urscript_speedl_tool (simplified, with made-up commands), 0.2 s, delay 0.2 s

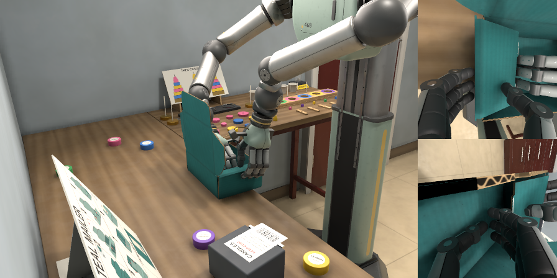R 33 544 1048, 31 64 -70, 29 -77 -57, 2, tips 0 -8 144, 23 9 146, 0 11 147, -23 11 147. L 89 492 987, -27 96 5, -39 -16 91, 43, tips 0 31 145, 23 -29 146, 0 -29 147, -23 -28 147. Base. Camera 566, -2 37 93, 100 5 0

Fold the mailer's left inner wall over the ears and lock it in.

right: speedl(in_tool([-0.022, 0.046, -0.073, 0.04, 0.01, -0.01]), a=5)
right: rq_move(192)
right: set_thumb([0.000, 0.000, 0.000])
right: set_index([0.000, 0.000, 0.000])
right: set_middle([0.000, 0.000, 0.000])
right: set_ring([0.000, 0.000, 0.000])
left: speedl(in_tool([-0.006, -0.014, 0.062, 0.32, -0.01, -0.03]), a=5)
left: rq_move(192)
left: set_thumb([0.000, 0.020, 0.002])
left: set_index([0.000, -0.001, -0.005])
left: set_middle([0.000, -0.004, -0.001])
left: set_ring([0.000, -0.004, -0.001])
set_base([0.000, 0.000, 0.00])
